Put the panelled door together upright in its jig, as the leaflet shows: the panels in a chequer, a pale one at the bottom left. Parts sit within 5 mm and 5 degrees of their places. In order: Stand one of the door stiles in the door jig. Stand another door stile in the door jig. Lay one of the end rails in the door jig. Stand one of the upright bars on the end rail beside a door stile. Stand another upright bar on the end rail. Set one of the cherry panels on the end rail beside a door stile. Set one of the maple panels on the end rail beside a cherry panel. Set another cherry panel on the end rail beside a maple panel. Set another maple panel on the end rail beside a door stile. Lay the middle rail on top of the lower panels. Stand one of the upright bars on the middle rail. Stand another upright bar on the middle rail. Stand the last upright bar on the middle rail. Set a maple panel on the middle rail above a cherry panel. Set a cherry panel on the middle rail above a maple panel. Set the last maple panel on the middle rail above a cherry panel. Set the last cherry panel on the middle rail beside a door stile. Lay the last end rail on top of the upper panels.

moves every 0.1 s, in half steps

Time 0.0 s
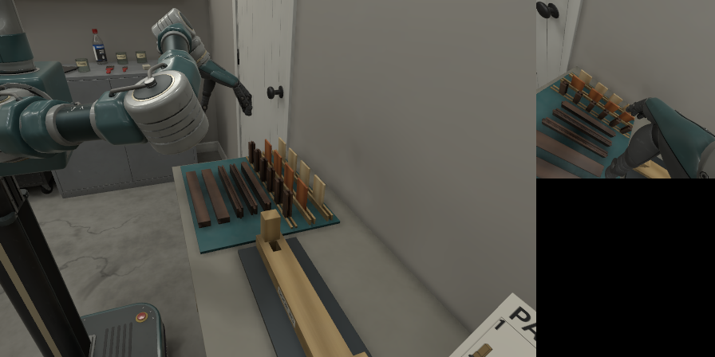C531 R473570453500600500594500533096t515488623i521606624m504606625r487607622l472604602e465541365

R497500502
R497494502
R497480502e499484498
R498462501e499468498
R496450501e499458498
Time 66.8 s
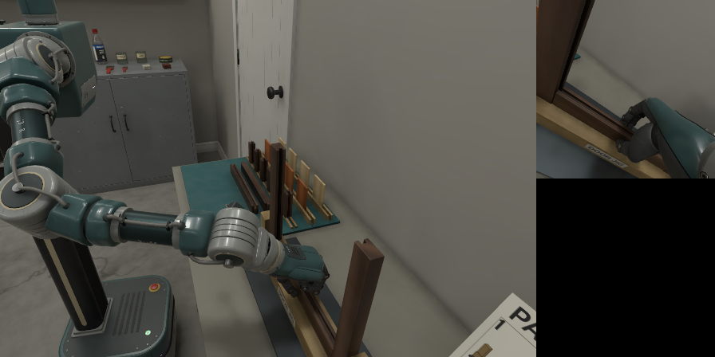C531 R521626358514599506594485532019t514530624i524564626m506564626r490543556l478542551e411576356

R497496502t500497500i500502500m500503500
Rt500493500i500508500m500507500r500498504l501498502
Rt501495500i500507499r500499504l501498503
Rr500498507l500498505
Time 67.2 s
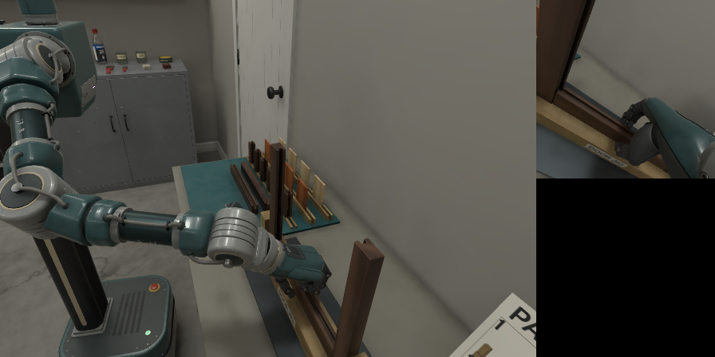C531 R521626358514599506594485532032t515524624i524570625m506571626r490542559l479540554e411576356

Rl500499504
Rt500499500r500500503
Rr500500502l501500502
Rr500500502
Rl500500502
Rr500500502
R497496502l500500501
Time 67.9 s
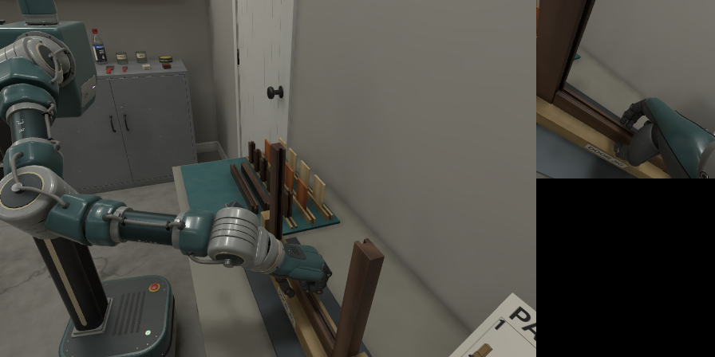C531 R521626358514599506593484532033t515523624i524571625m506571626r490541565l478539559e411576356

R497486502
R497470502
R500446510
R503426522
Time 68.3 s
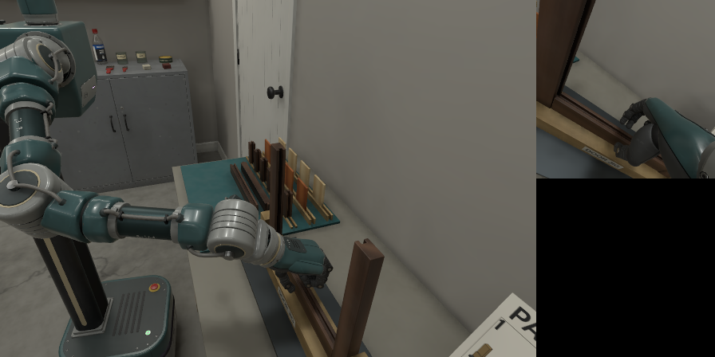C531 R521623358514599506593484532033t515523624i524571625m506571626r490541566l478539559e410574354

R510416544498500501500
R517412564496500501500
R520412576496500501500
R520412576496500501500
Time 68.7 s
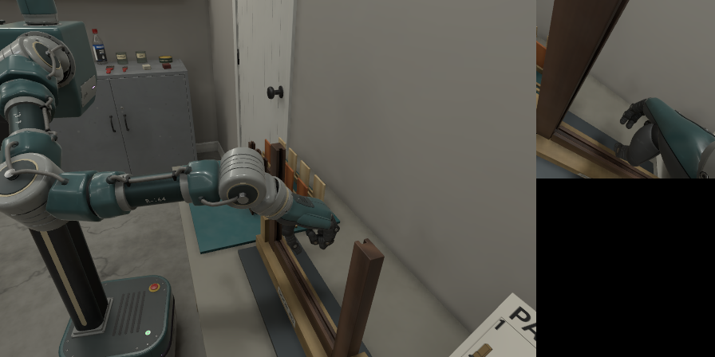C531 R524604369514599504594486532033t515523624i524571625m506571626r490541566l478539559e414569354

R520414576496500501500
R520414576496500501500
R520416579496500501500
R519420581494500502500
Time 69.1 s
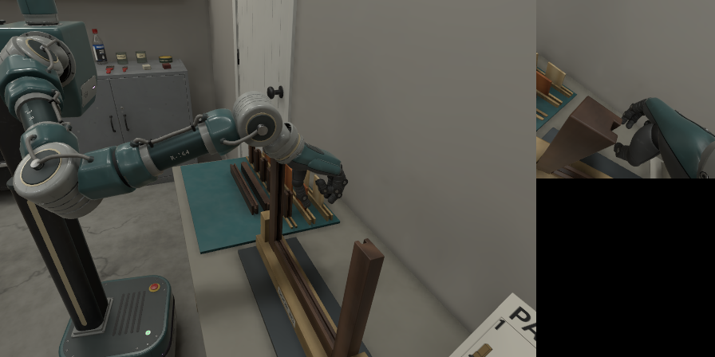C531 R528587384513599501594487532033t515523624i524571625m506571626r490541566l478539559e423566359

R518434594491500501500
R517456602488500503500
R511492609483500504500
R506524608479500505500
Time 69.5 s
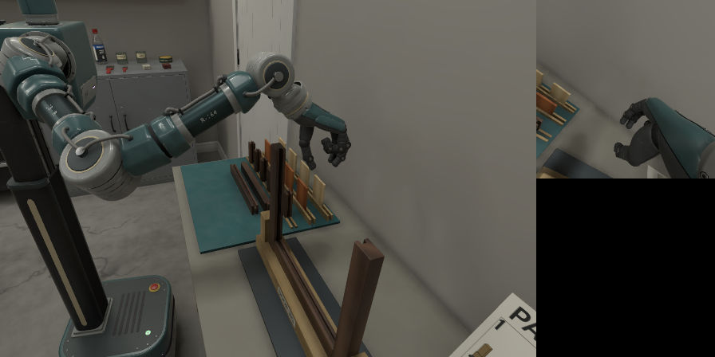C531 R532578403511599492594492533033t515523624i524571625m506571626r490541566l478539559e435565369

R496554600478500503500e530518545
R489570590479500502500
R478580581484500501500
R465580577489500502500
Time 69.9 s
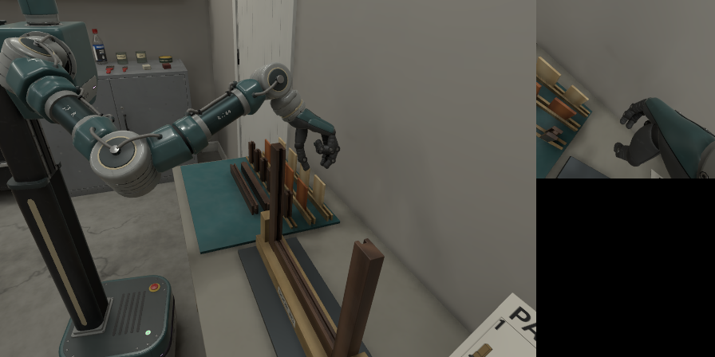C531 R530591421510597479594498534033t515523624i524571625m506571626r490541566l478539559e439570377

R449576571494500502500
R439568563
R442566549
R454564536
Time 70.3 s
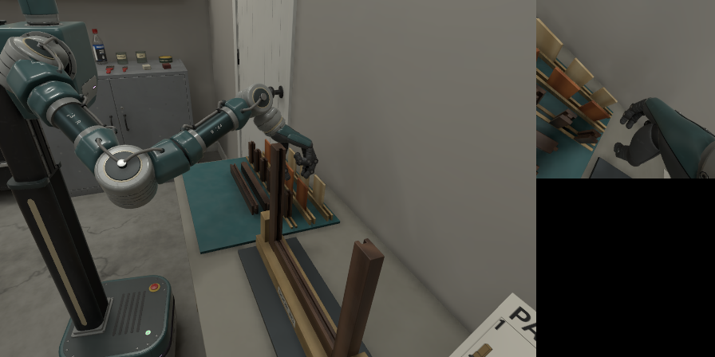C531 R521604432509597476594500534033t515523624i524571625m506571626r490541566l478539559e436578379

R475552520
R490536510
R497518502
hold
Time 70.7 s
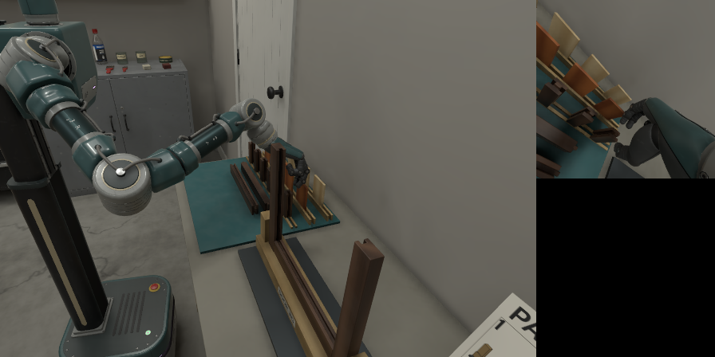C531 R517614436509597477594500534033t515523624i524571625m506571626r490541566l478539559e433582379

R498498501
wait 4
R498498501
hold
hold
R498508501
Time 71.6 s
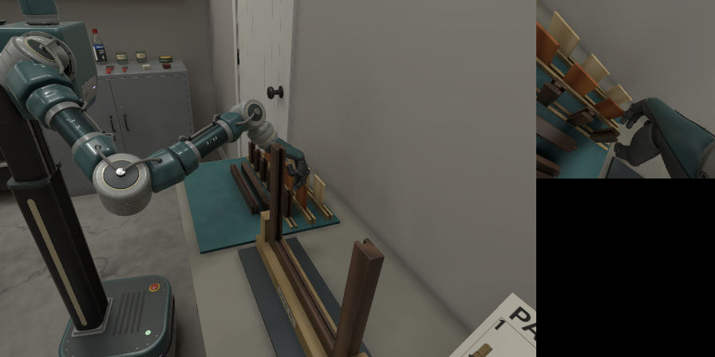C531 R517614436509597477594500534033t515523624i524571625m506571626r490541566l478539559e434582379

R498518501
R498530501
R498534501
R497532502
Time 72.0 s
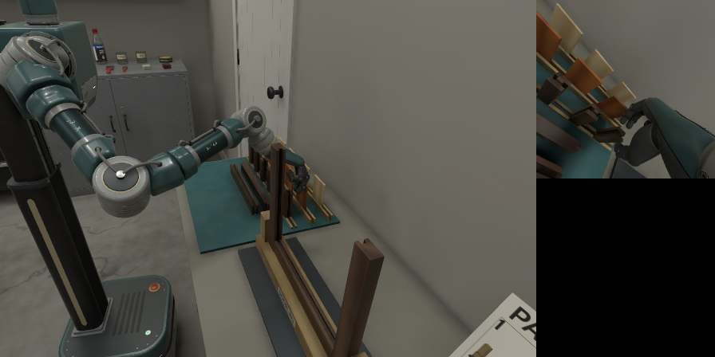C531 R517619436509597477594500534033t515523624i524571625m506571626r490541566l478539559e432584380

R497524502
R497512502
hold
hold
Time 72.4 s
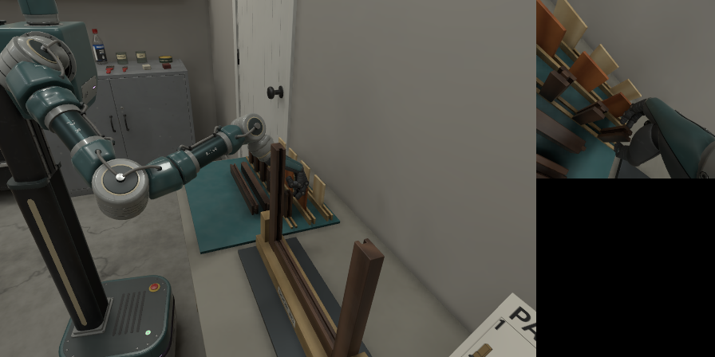C531 R517623436509597477594500534033t515523624i524571625m506571626r490541566l478539559e432585380

hold
Rt500504500i500496500m500494499
R498498501
Rt500504500i500496500m500495500
Rt500503500i500496500m500496500
